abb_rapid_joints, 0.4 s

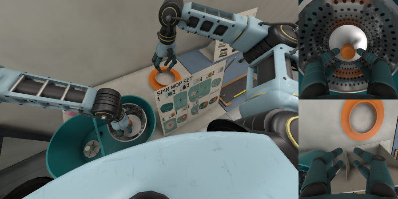R joints 94 50 -85 107 -86 98 -33, 457 -195 252, 0 -2 -100, 0 -100 2, 24, tips 18 -20 131, 19 20 131, -19 21 131, -19 -21 132. L joints 108 26 -115 137 -92 67 -69, 264 57 143, 0 0 -100, -100 -6 0, 39, tips 18 27 131, 19 -28 131, -19 -27 131, -19 27 131. Torso joints 713. Base. Camera 116 -19 611, 46 -14 -88, -29 -96 0
T_ROB_R: MoveAbsJ [93.7,50.1,-84.5,106.8,-85.9,98.0,-33.0], vmax, fine, tool0;
T_ROB_R: g_MoveTo 24.1;
T_ROB_R: Set_thumb [18.3,-20.2,130.9];
T_ROB_R: Set_index [18.6,20.1,131.0];
T_ROB_R: Set_middle [-18.6,20.6,131.3];
T_ROB_R: Set_ring [-18.6,-20.5,131.5];
T_ROB_L: MoveAbsJ [107.5,25.8,-115.1,136.8,-91.6,66.7,-68.9], vmax, fine, tool0;
T_ROB_L: g_MoveTo 39.0;
T_ROB_L: Set_thumb [18.2,27.4,131.3];
T_ROB_L: Set_index [18.6,-27.9,131.2];
T_ROB_L: Set_middle [-18.6,-27.1,131.0];
T_ROB_L: Set_ring [-18.6,27.2,131.1];
Set_torso [712.5];
Set_base [0.0,0.0,0.0];

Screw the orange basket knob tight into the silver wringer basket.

T_ROB_R: MoveAbsJ [93.6,50.1,-84.6,106.9,-86.1,97.8,-32.9], vmax, fine, tool0;
T_ROB_R: Set_thumb [18.3,-20.0,130.9];
T_ROB_R: Set_index [18.6,19.8,130.9];
T_ROB_R: Set_middle [-18.6,20.4,131.7];
T_ROB_R: Set_ring [-18.6,-20.4,131.6];
T_ROB_L: MoveAbsJ [106.3,22.5,-113.6,137.7,-92.9,67.5,-5.6], vmax, fine, tool0;
T_ROB_L: g_MoveTo 38.6;
T_ROB_L: Set_thumb [18.2,27.2,131.3];
T_ROB_L: Set_index [18.6,-28.0,131.2];
T_ROB_L: Set_middle [-18.6,-27.2,131.1];
T_ROB_L: Set_ring [-18.6,27.5,131.1];
Set_torso [713.6];
Set_base [0.1,0.2,0.0];
